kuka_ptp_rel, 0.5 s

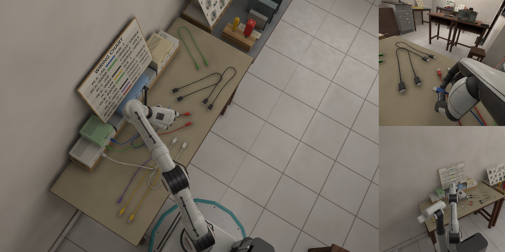R joints 29 38 72 -73 105 124, 532 -470 38, 12 -43 -90, -98 -21 -4, 0, tips 24 51 154, 26 80 157, 9 64 89, -15 61 80, -31 59 72. Torso joints 375. Base. Camera 135 172 1973, 13 -31 -94, -85 -52 6

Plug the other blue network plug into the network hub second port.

PTP_REL {A1 -2.39, A2 -12.02, A3 12.97, A4 1.66, A5 -15.66, A6 -5.33}
GRIP(0.0)
SET_thumb({thumb_x 1.0, thumb_y 6.0, thumb_z -3.7})
SET_index({index_x 1.5, index_y -6.2, index_z -4.5})
SET_middle({middle_x 0.0, middle_y 0.0, middle_z 1.1})
